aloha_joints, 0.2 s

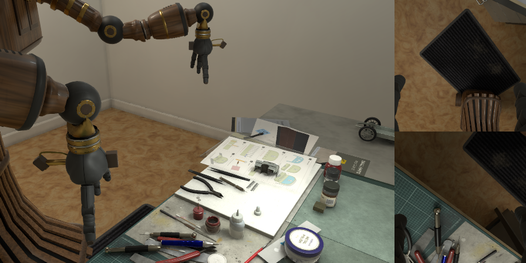R joints -33 76 115 64 -66 -63, 331 -460 802, 0 0 -100, 0 100 0, 126, tips 0 -76 145, 23 102 129, 0 74 147, -23 102 129. L joints 50 -1 55 -1 -105 90, 697 237 883, 0 0 -100, 0 -100 0, 126, tips 0 76 145, 23 -102 129, 0 -74 147, -23 -102 129. Torso joints 754. Camera 431 -1039 1239, 17 89 -42, 98 -19 2
[0.867, -0.017, 0.954, -0.021, -1.824, 1.577, 1.00, 0.000, 0.076, 0.145, 0.023, -0.102, 0.129, 0.000, -0.074, 0.147, -0.023, -0.102, 0.129, -0.571, 1.330, 2.012, 1.118, -1.157, -1.104, 1.00, 0.000, -0.076, 0.145, 0.023, 0.102, 0.129, 0.000, 0.074, 0.147, -0.023, 0.102, 0.129, 0.754]

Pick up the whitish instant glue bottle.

[0.875, -0.017, 0.969, -0.020, -1.847, 1.577, 1.00, 0.000, 0.076, 0.145, 0.023, -0.102, 0.129, 0.000, -0.074, 0.147, -0.023, -0.102, 0.129, -0.661, 1.499, 2.033, 1.196, -1.020, -1.028, 1.00, 0.000, -0.075, 0.145, 0.023, 0.102, 0.129, 0.000, 0.074, 0.147, -0.023, 0.102, 0.129, 0.728]
